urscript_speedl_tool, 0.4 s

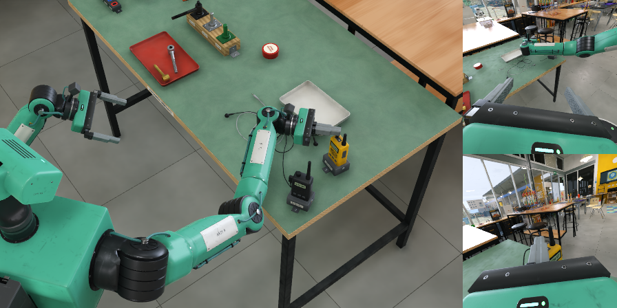R 267 1450 1233, 97 -2 -23, -23 1 -97, 0. L -359 1321 1179, 90 43 2, -9 24 -97, 110. Camera 2446, -3 78 62, 100 3 0

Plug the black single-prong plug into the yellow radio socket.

speedl(in_tool([-0.023, 0.000, -0.001, 0.00, 0.00, 0.00]), a=5) # right
rq_move(255) # right
speedl(in_tool([-0.001, 0.000, -0.001, 0.00, 0.00, 0.00]), a=5) # left
rq_move(0) # left
